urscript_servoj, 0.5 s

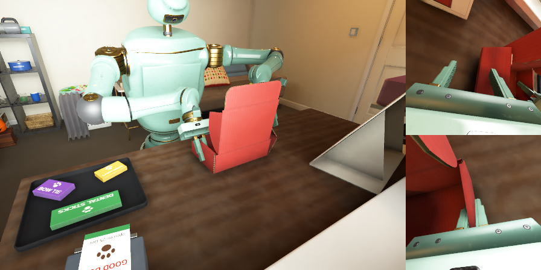R joints 88 24 -88 113 70 -111 124, 567 -55 26, 62 -1 -79, 0 -100 1, 9. L joints 104 70 -97 131 64 -60 100, 553 232 90, 65 -27 -71, 0 -93 36, 70. Torso joints 169. Base. Camera 1083 -344 404, -78 43 -45, 48 88 0
servoj([1.5393, 0.4167, -1.5330, 1.9793, 1.2219, -1.9366, 2.1610]) # right
rq_move(234) # right
servoj([1.8237, 1.2257, -1.7009, 2.2912, 1.1191, -1.0428, 1.7422]) # left
rq_move(92) # left
set_torso([0.169])
set_base([0.000, 0.000, 0.0000])

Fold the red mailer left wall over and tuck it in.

servoj([1.5199, 0.4103, -1.5552, 1.9706, 1.1641, -1.9335, 2.1778]) # right
rq_move(255) # right
servoj([1.8205, 0.9604, -1.7205, 2.2861, 1.0748, -1.2647, 2.0267]) # left
rq_move(155) # left
set_torso([0.168])
